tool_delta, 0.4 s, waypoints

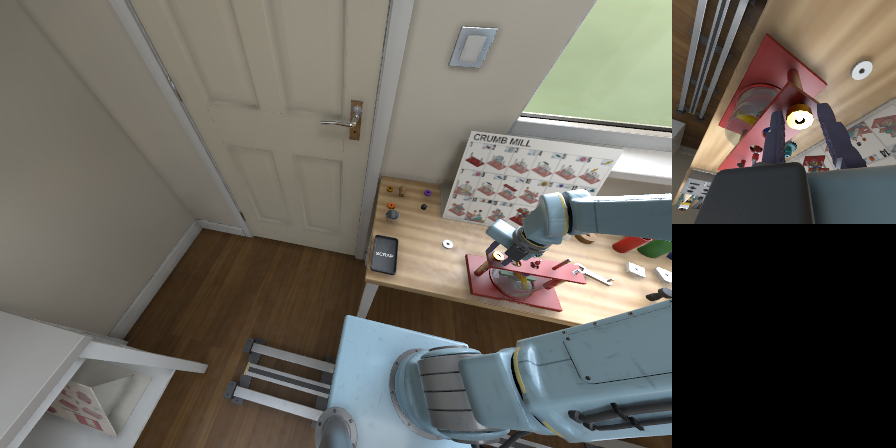R 443 529 275, 1 100 0, -60 0 80, 34. Base. Camera 660, 0 80 60, 100 0 0

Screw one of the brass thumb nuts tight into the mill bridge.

R497502500500500479500
